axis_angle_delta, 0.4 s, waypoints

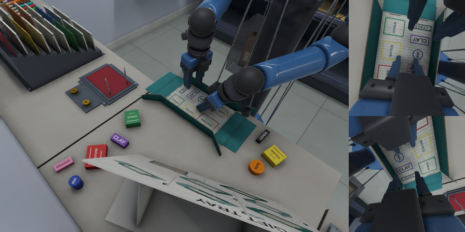R 329 -138 865, 0 0 -100, 96 -28 1, 43. L 358 -64 819, -4 -51 -86, -100 9 -1, 33. Base. Camera 818 134 1384, -50 -35 -79, -62 79 4

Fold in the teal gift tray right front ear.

right position: -6.5 -4.2 0.3; rotation: 0.01 -0.01 -1.00 17.5; gripper: 0.0
left position: -0.3 0.0 -0.6; rotation: 0.99 0.12 -0.10 0.7; gripper: 3.4
base: 0.0 0.0 0.0
